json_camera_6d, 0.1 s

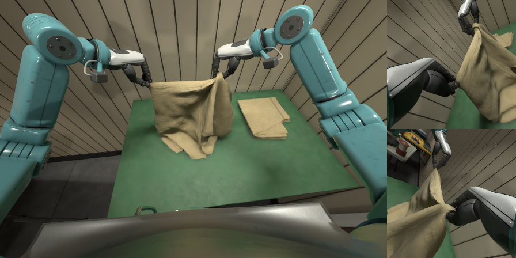R 89 -181 458, -20 48 85, -85 -52 9, 0, tips 21 43 123, 23 60 128, 3 49 125. L -163 -157 443, 13 43 89, -60 75 -27, 0, tips 24 -46 121, 23 -58 128, 5 -37 120. Base. Head -4 54. Camera 622, 0 -58 -81
{"right": {"position": [0.089, -0.181, 0.458], "rotation": [-0.486, 0.706, -0.515, -0.851, -0.516, 0.095], "gripper": 0.000, "thumb": [0.021, 0.043, 0.123], "index": [0.023, 0.060, 0.128], "middle": [0.003, 0.049, 0.125]}, "left": {"position": [-0.163, -0.157, 0.443], "rotation": [0.789, 0.499, -0.357, -0.599, 0.754, -0.269], "gripper": 0.000, "thumb": [0.024, -0.046, 0.121], "index": [0.023, -0.058, 0.128], "middle": [0.005, -0.037, 0.120]}, "base": [0.000, 0.000, 0.000], "head": [-0.067, 0.950]}

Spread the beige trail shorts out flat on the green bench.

{"right": {"position": [0.098, -0.196, 0.444], "rotation": [-0.492, 0.709, -0.505, -0.851, -0.513, 0.108], "gripper": 0.000, "thumb": [0.019, 0.069, 0.109], "index": [0.018, 0.026, 0.113], "middle": [0.005, 0.039, 0.119]}, "left": {"position": [-0.171, -0.169, 0.427], "rotation": [0.794, 0.499, -0.348, -0.596, 0.754, -0.278], "gripper": 0.000, "thumb": [0.019, -0.065, 0.110], "index": [0.018, -0.025, 0.113], "middle": [0.005, -0.037, 0.120]}, "base": [0.000, 0.000, 0.000], "head": [-0.067, 0.950]}
